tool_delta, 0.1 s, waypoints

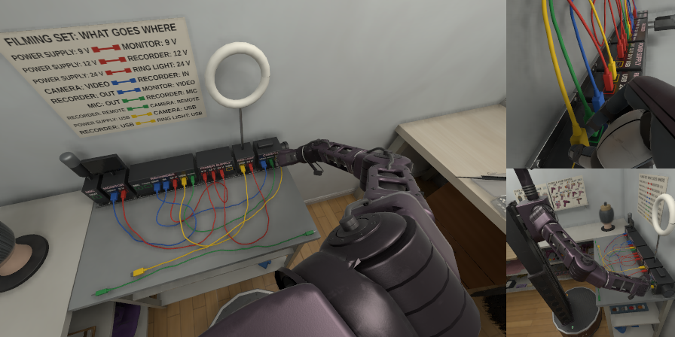R 112 641 533, -19 79 59, -96 -3 -27, 4, tips 15 28 104, 13 51 106, 6 38 53, -9 36 47, -18 35 43. Base. Head -35 52. Camera 702, 0 79 62, 100 0 0

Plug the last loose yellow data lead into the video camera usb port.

R505499496501499500496t499526488i506470484m500500501r500500500l500500500 B500500500 E500500
